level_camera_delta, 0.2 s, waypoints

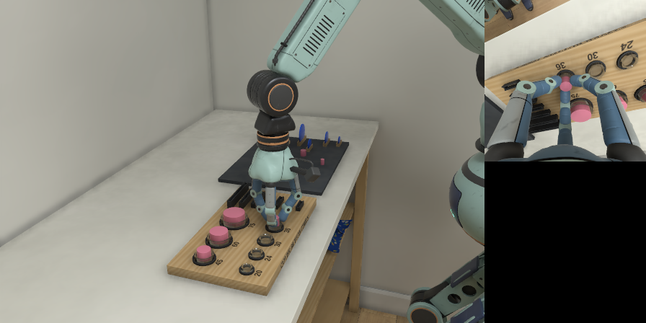R 46 458 825, 0 100 0, -95 0 -31, 16, tips 0 -15 147, 15 8 146, -14 8 147. Base. Camera 504, -2 38 93, 100 4 0

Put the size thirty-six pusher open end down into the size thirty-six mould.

R500502500500500500485t500501500i499500500m501499500
